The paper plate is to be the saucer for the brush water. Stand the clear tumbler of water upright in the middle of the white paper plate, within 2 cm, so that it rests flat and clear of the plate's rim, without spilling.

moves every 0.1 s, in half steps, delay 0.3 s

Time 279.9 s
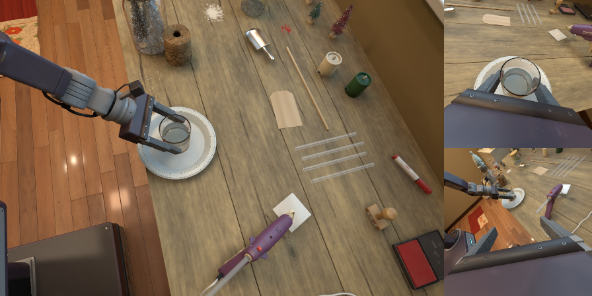C568 R489617218498561580595526483110e432552176 L487668325573568496495500400078e412566307

hold
hold
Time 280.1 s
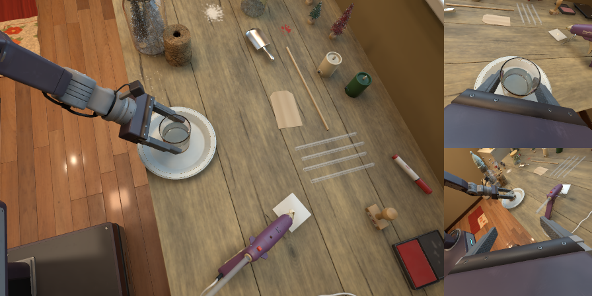C568 R489617218498561580595526483110e432552176 L487668325573568496495500400078e412566307

L494496498500500502512
L486486498
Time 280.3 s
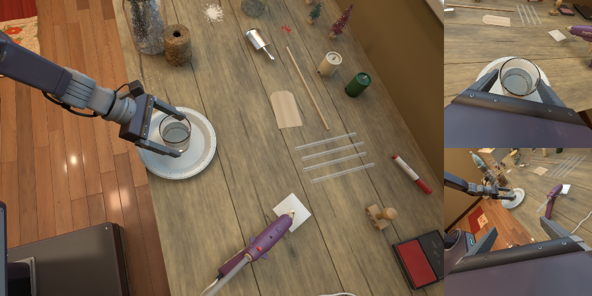C568 R489617218498561580595526483110e432552176 L487668325574568496495500400098e412567307

L476470499
L462446501
